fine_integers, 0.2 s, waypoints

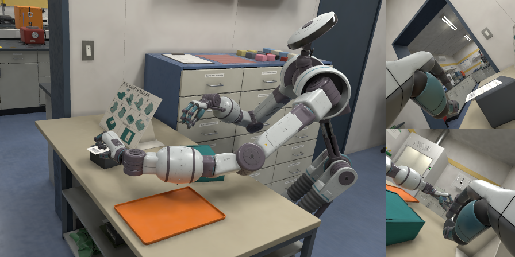R 656 46 153, 37 60 -71, 37 60 70, 20, tips 21 38 153, 30 78 154, 6 78 154. L 998 416 122, 63 -50 -60, -47 37 -80, 15, tips 21 -33 153, 23 -83 155, 9 -54 93. Base. Camera 578 1827 759, 3 -94 -33, -99 -6 9
65550,4610,15254,7444,26202,10791,2023,2127,3762,15317,2969,7817,15431,565,7832,15435,99755,41636,12167,-10902,22557,-11399,1542,2149,-3268,15312,2305,-8281,15492,859,-5419,9296,0,0,0

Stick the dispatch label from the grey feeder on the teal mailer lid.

65526,4604,15309,7435,26192,10813,2055,2113,3692,15284,2968,7824,15431,564,7827,15439,99992,41509,11034,-10719,22201,-11825,1573,2131,-3227,15344,2295,-8301,15495,856,-5417,9354,7,-4,-1
